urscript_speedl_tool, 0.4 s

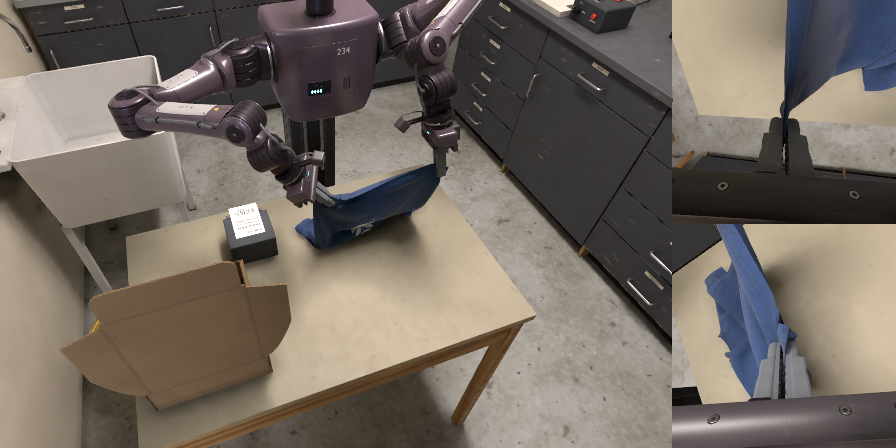R -15 755 763, 61 78 13, -6 21 -98, 3. L 251 715 823, 17 97 -19, -18 22 96, 3. Base. Camera 1759, 0 74 67, 100 0 0

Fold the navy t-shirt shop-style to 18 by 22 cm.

speedl(in_tool([0.010, 0.098, 0.077, -0.07, 0.09, 0.42]), a=5) # right
rq_move(243) # right
speedl(in_tool([-0.018, -0.101, 0.116, 0.14, -0.01, 0.17]), a=5) # left
rq_move(255) # left
set_base([0.000, 0.000, 0.000])
